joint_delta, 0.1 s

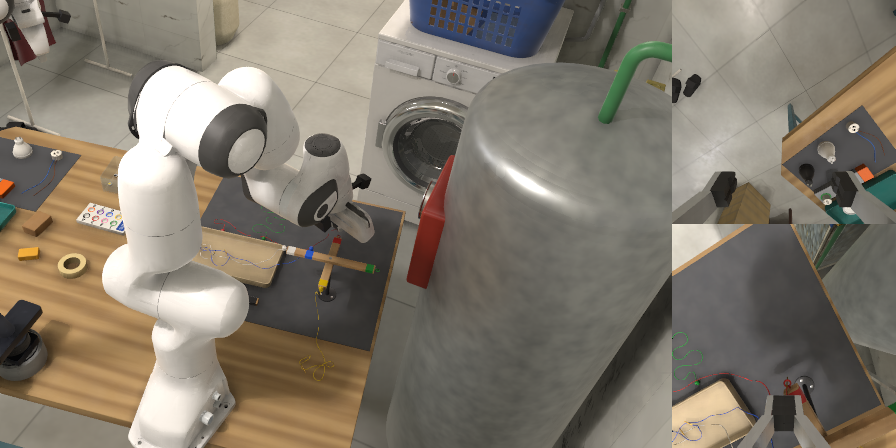R joints -2 -1 -20 157 -5 9 -173, 476 -523 155, 23 -10 -97, -42 -91 0, 0. L joints -64 67 84 97 -68 78 -189, 722 419 227, 6 -2 -100, -62 -79 -2, 80. Camera -525 -775 1218, 68 17 -72, 32 -95 7

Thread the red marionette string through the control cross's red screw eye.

R502513500498519489485500
